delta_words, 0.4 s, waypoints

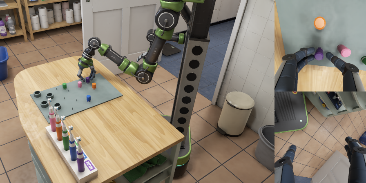R 141 1047 1795, -36 93 4, -92 -37 11, 126, tips 0 -75 146, 12 74 147, -12 74 147. L -250 945 1397, 4 100 3, -81 5 -58, 29, tips 0 24 145, 12 -22 146, -12 -23 147. Base. Camera 1806, 4 59 81, 100 -6 0

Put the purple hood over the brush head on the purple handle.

Ri500500500m500500500 L right 0 close 10t500495500i500503500m500505500 B500500500
